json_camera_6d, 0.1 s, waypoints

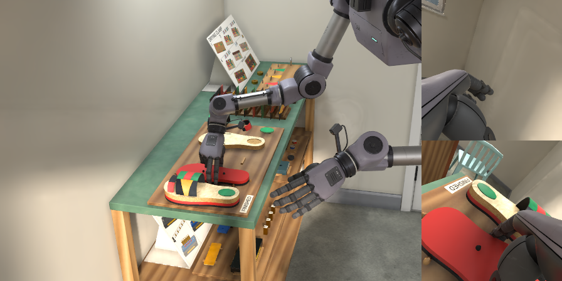R 22 112 1904, 3 88 47, -29 46 -84, 84, tips 15 0 125, 25 98 127, 5 100 125, -12 42 56, -28 39 51. L 176 114 1305, -77 38 52, 42 -31 85, 96, tips 15 12 123, 26 -105 124, 5 -106 125, -16 -106 122, -40 -102 103. Base. Camera 1010, -6 -89 -46
{"right": {"position": [0.022, 0.112, 1.904], "rotation": [0.957, 0.106, -0.272, -0.290, 0.455, -0.842], "gripper": 0.084, "thumb": [0.015, 0.000, 0.125], "index": [0.025, 0.098, 0.127], "middle": [0.005, 0.100, 0.125], "ring": [-0.012, 0.042, 0.056], "little": [-0.028, 0.039, 0.051]}, "left": {"position": [0.176, 0.114, 1.305], "rotation": [-0.484, -0.871, -0.080, 0.421, -0.312, 0.851], "gripper": 0.096, "thumb": [0.015, 0.012, 0.123], "index": [0.026, -0.105, 0.124], "middle": [0.005, -0.106, 0.125], "ring": [-0.016, -0.106, 0.122], "little": [-0.040, -0.102, 0.103]}, "base": [0.000, 0.000, 0.000]}

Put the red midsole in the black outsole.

{"right": {"position": [0.022, 0.115, 1.905], "rotation": [0.956, 0.105, -0.272, -0.290, 0.456, -0.841], "gripper": 0.069, "thumb": [0.015, 0.015, 0.125], "index": [0.025, 0.095, 0.127], "middle": [0.005, 0.088, 0.126], "ring": [-0.012, 0.042, 0.056], "little": [-0.027, 0.039, 0.052]}, "left": {"position": [0.176, 0.114, 1.305], "rotation": [-0.484, -0.872, -0.080, 0.421, -0.312, 0.851], "gripper": 0.096, "thumb": [0.015, 0.012, 0.123], "index": [0.026, -0.105, 0.124], "middle": [0.005, -0.106, 0.125], "ring": [-0.016, -0.106, 0.122], "little": [-0.040, -0.102, 0.103]}, "base": [0.000, 0.000, 0.000]}
